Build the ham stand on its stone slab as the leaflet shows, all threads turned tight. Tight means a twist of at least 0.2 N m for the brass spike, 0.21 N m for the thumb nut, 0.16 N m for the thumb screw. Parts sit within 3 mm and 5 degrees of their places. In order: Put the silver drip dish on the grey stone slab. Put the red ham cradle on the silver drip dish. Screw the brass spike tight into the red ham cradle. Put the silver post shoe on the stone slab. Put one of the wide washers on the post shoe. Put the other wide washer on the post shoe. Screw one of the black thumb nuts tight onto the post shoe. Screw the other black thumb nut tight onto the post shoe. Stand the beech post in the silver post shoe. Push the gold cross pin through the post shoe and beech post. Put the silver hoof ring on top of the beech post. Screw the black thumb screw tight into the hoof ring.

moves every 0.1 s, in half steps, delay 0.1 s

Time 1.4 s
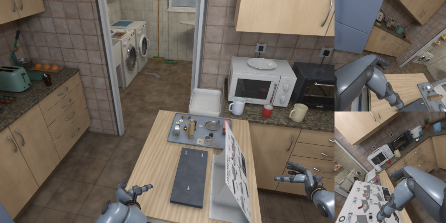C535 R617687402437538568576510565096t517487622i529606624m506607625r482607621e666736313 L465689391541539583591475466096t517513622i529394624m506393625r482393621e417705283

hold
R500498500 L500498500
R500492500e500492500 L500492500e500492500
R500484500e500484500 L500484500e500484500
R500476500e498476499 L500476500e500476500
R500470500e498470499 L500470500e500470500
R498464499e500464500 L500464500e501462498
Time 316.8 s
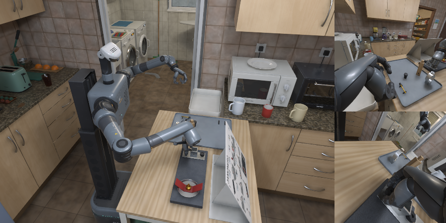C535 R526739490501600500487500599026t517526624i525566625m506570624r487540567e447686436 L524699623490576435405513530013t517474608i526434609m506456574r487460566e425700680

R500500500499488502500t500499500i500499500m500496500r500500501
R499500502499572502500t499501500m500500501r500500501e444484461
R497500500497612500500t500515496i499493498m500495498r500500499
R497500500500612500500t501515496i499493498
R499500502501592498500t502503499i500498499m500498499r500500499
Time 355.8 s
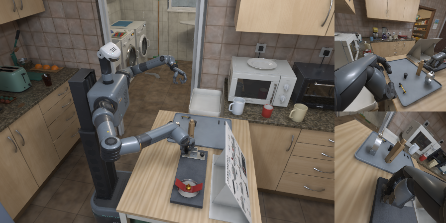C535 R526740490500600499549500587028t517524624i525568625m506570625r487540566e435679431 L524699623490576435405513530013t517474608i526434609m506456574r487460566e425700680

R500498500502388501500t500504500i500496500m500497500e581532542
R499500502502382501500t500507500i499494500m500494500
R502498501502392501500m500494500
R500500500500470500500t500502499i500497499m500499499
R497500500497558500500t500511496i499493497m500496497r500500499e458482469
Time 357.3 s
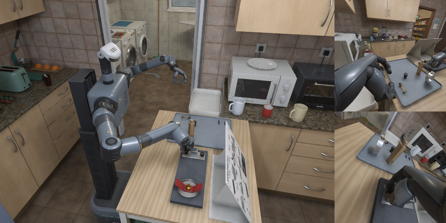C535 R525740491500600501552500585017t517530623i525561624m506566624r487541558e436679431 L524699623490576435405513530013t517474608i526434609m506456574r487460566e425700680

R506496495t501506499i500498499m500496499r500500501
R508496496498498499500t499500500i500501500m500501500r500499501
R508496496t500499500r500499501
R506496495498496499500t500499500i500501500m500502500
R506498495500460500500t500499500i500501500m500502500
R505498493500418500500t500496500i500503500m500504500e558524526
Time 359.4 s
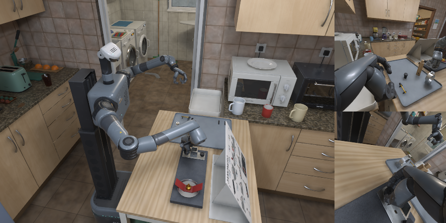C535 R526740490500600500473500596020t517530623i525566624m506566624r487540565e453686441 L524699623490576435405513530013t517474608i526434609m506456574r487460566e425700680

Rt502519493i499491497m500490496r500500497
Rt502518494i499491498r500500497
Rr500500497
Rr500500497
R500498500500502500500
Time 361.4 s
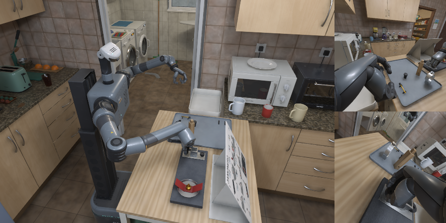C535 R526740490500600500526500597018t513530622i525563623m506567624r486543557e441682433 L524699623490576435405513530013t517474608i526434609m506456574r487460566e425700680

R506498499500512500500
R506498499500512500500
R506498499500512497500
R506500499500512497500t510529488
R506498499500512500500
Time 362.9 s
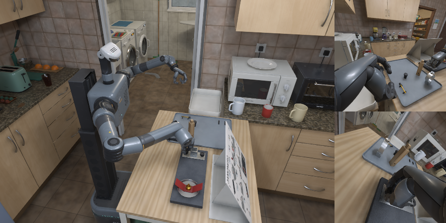C535 R526740490500600501541499591018t516530623i525563623m506566624r486543557e438680432 L524699623490576435405513530013t517474608i526434609m506456574r487460566e425700680

Rt501503500i500499500m500498500
Rt500499500i500501500m500501500
Rt500499500i500502500m500501500
R501502498500500500500t501499500i500502500m500502500
Rt501499500i500503500m500503500
Rt501498499i500504500
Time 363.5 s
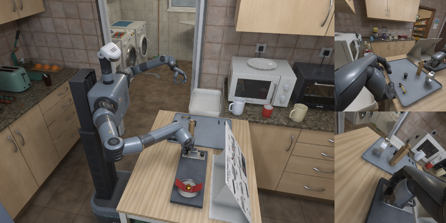C535 R526740491500600501541499591023t515527623i525565624m506568624r486543557e438680432 L524699623490576435405513530013t517474608i526434609m506456574r487460566e425700680

Rt500498499m500501499
Rt500497500i500501500m500499500r500499502
Ri500501501m500500501r500499505
Rt501498501i500502501m500501501r500499505
Rr500499506
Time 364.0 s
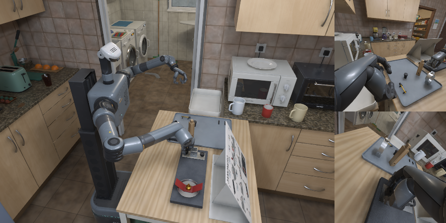C535 R526740490500600501541499591029t516524623i526569624m506570624r487542559e438680432 L524699623490576435405513530013t517474608i526434609m506456574r487460566e425700680

R500490500r500499505
R500466500r500499504
R500444500
R498434499r500500501
R499444502i500501500
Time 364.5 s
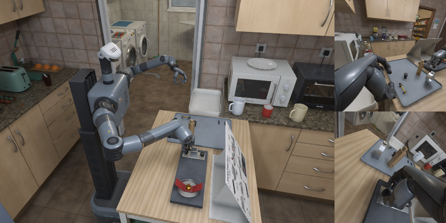C535 R526734490500600501541499591032t517523623i526570624m506571625r487540566e437678432 L524699623490576435405513530013t517474608i526434609m506456574r487460566e425700680

R500470500
hold
hold
hold
hold
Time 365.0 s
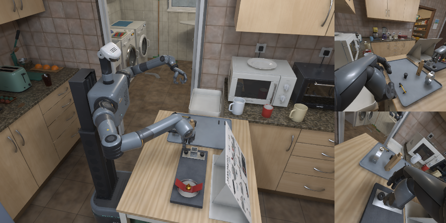C535 R526726490500600501541499591032t517523623i526571625m506571625r487540566e437676432 L524699623490576435405513530013t517474608i526434609m506456574r487460566e425700680

R499500502e500526500 Le500500500
Re499552502
Re502558504
Re504560508
Re504570512
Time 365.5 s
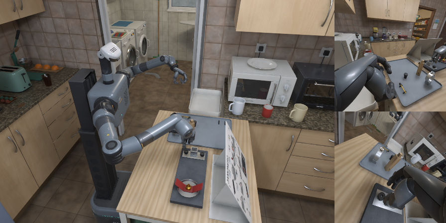C535 R526726490500600501541499591032t517523623i526571625m506571625r487540566e437684432 L524700623490576435405513530013t517474608i526434609m506456574r487460566e425700680

R502498501e505570518
Re507576525
Re509574528
Re508552523
hold
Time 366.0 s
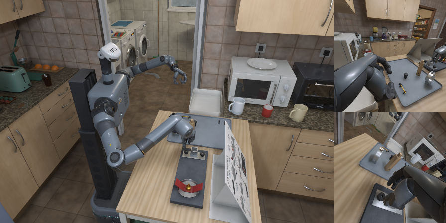C535 R526726490500600501541499591032t517523623i526571625m506571625r487540566e439703437 L524699623490576435405513530013t517474608i526434609m506456574r487460566e425700680

hold
hold
R507498517507512507500t500495500i500505500m500505500
R518496534515524513500t500491500i501509500m500509500
R522492542517528517500
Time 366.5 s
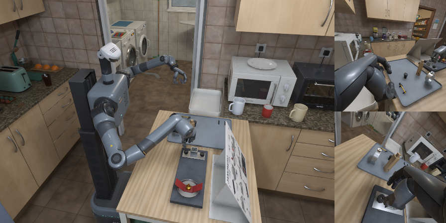C535 R527726493497600505547498588037t517520623i526574625m506574625r487540566e440706439 L524699623490576435405513530013t517474608i526434609m506456574r487460566e425700680

R521484544519528518500
R521472544520530516500i500501500
R519464543519530515500
R517458541519528515500
R519454543519528515500
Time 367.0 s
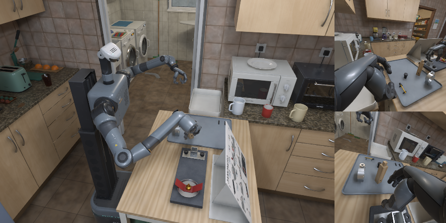C535 R532719505485596525569492572050t517514623i527580625m506580625r487540566e446708443 L524699623490576435405513530013t517474608i526434609m506456574r487460566e425700680

R519454543519528518500
R519458543519528518500
R517466541519530515500
R517476541519530515500
R517490541519528515500
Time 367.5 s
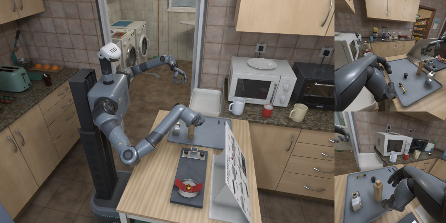C535 R537708517480587546587494549050t517514623i527580625m506580625r487540566e452707447 L524699623490576435405513530013t517474608i526434609m506456574r487460566e425700680

R517502541519528515500
R513510534515524513500
R508512523510516510500
R501518516505508506500
R498522510
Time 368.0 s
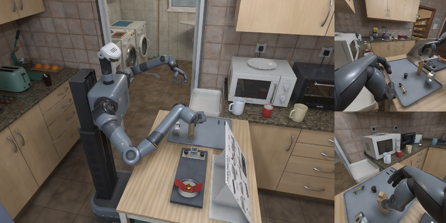C535 R541709527481577561595500530050t517514623i527580625m506580625r487540566e454711450 L524699623490576435405513530013t517474608i526434609m506456574r487460566e425700680

R498520506
R499514504
R498508503
hold
hold
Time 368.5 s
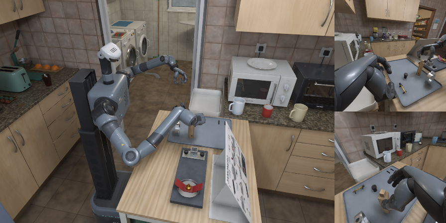C535 R541713528481577561595500530050t517514623i527580625m506580625r487540566e453713451 L524699623490576435405513530013t517474608i526434609m506456574r487460566e425700680

R500500500
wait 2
R498518506
R495536514501500498500
R493544517
R494542515
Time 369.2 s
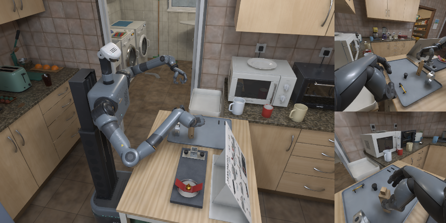C535 R540718530481576562595499530050t517514623i527580625m506580625r487540566e452715452 L524699623490576435405513530013t517474608i526434609m506456574r487460566e425700680

R494542515498500499500
R494542515
R496532512
R498520506
R499508502
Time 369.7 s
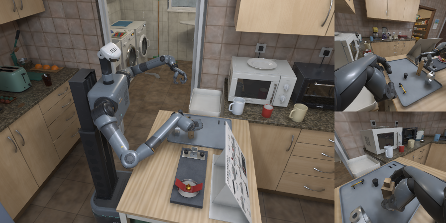C535 R539728534482577561595499530050t517514623i527580625m506580625r487540566e449719453 L524699623490576435405513530013t517474608i526434609m506456574r487460566e425700680

hold
hold
Rt500503500i500497500m500497500
Rt500506500i500495500m500495500
Rm500495500
Rt500504500i500495500m500495500
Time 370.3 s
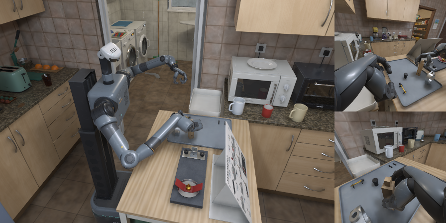C535 R539729534482577561595499530042t517517623i526576625m506576625r487540566e449720453 L524699623490576435405513530013t517474608i526434609m506456574r487460566e425700680

Rt500504500i500495500m500495500
Ri500495500m500495500
Rt500504500i500495500m500495500
Rt500504500i500495500m500495500
Rt500504500i500495500m500495500
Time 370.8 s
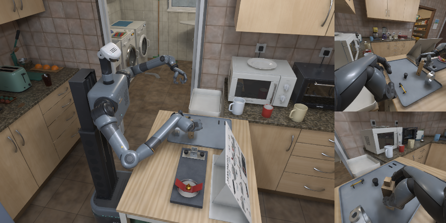C535 R539729534482577561595499530030t517523624i526569625m506569625r487540566e449720453 L524699623490576435405513530013t517474608i526434609m506456574r487460566e425700680

Rt500499500i500495500m500499500
Rt500505499i500498500m500498499
Rt501515496i500495498m500494497r500500498
Rt502524494i499492497m500490496r500500497
Rt503524493i499490497m500489496r500500497
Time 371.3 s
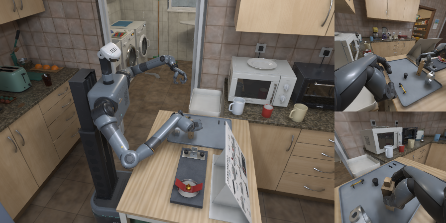C535 R539729534482577561595499530025t517524623i525566625m506566624r487540565e449720453 L524699623490576435405513530013t517474608i526434609m506456574r487460566e425700680

Ri499489497m500488496r500500497
Rr500500497
Ri499488497r500500497
Rr500500497
hold
Rr500501497
R500492500
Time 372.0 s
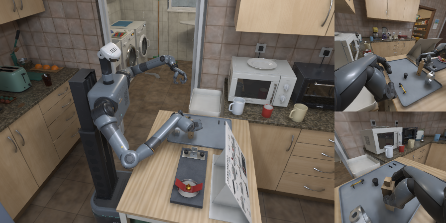C535 R539729534482577561595499530024t517525623i525566625m506566625r487540559e449720453 L524699623490576435405513530013t517474608i526434609m506456574r487460566e425700680

R500480497
R500446490501506498500r500501499
R498420479500514500500
R497424449500522500500
R497444420500526500500
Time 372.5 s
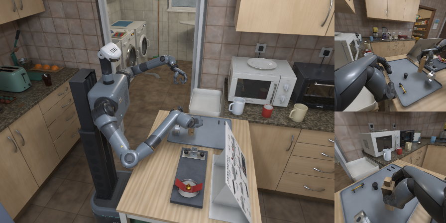C535 R539719532485577562597499525024t517525623i525566625m506566625r487542557e450717451 L525699623490575435405513530013t517474608i526434609m506456574r487460566e425700680

R497460403500526500500
R498466398500526500500
R498468398500526500500
R497470403500526500500
R497472403500526500500
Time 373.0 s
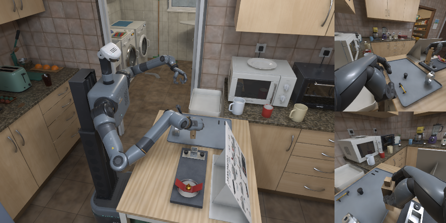C535 R538707507501577564600498501024t517525623i525566625m506566625r487542557e439712442 L524699622490576435405513530013t517474608i526434609m506456574r487460566e425701680

R497476406499526502500
R498494433499524502500
R499512463500518500500
R499522487500510500500
R500522497
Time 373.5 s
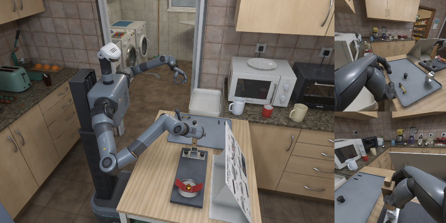C535 R538703487515577563598499479024t517525623i525566625m506566625r487542556e429710437 L524699622490576435405513530013t517474608i526434609m506456574r487460566e425701680

R499520502
R500516500
R500512500
R500508500
hold
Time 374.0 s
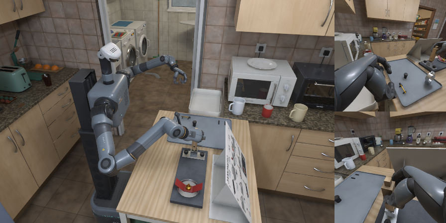C535 R538708487516577562597499477024t517525623i525566625m506566625r487542556e427712437 L524699623490576435405513530013t517474608i526434609m506456574r487460566e425700680

hold
hold
hold
R499500502500500497500
R499502502498498496500
R499506502
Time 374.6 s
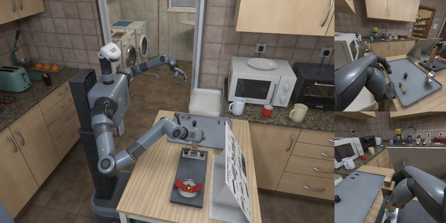C535 R538709487516577562597497477024t517525623i525566625m506566625r487542557e427712437 L524699623490576435405513530013t517474608i526434609m506456574r487460566e425700680

R500508500
R500510500
R500510500
R500510500
R498510499
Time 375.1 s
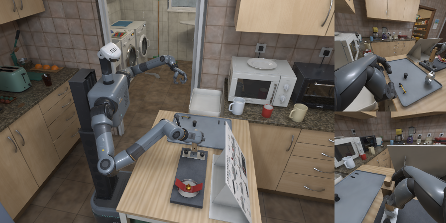C535 R538712487516577562598497478024t517525623i525566625m506566625r487542556e426713438 L524699623490576435405513530013t517474608i526434609m506456574r487460566e425700680

R498510499
R499510502
R499510502
R500510500
R500510500
